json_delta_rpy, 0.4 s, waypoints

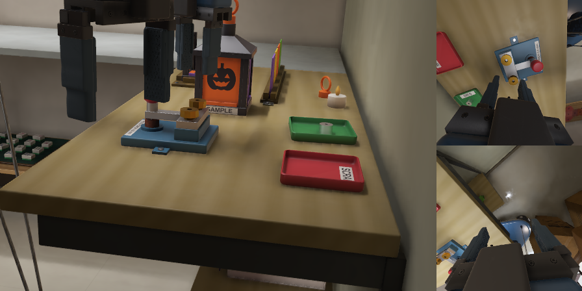R 570 -80 158, 0 0 -100, 0 -100 0, 94. L 414 259 132, 0 0 -100, -100 6 0, 42. Camera 933 -463 280, -52 80 -31, 83 56 5

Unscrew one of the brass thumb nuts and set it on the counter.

{"right": {"position": {"x": 0.7, "y": 0.7, "z": 0.1}, "rotation": {"roll": -0.1, "pitch": 0.0, "yaw": 0.0}}, "left": {"position": {"x": -4.4, "y": -23.3, "z": -0.4}, "rotation": {"roll": -0.2, "pitch": -0.2, "yaw": -18.4}}}
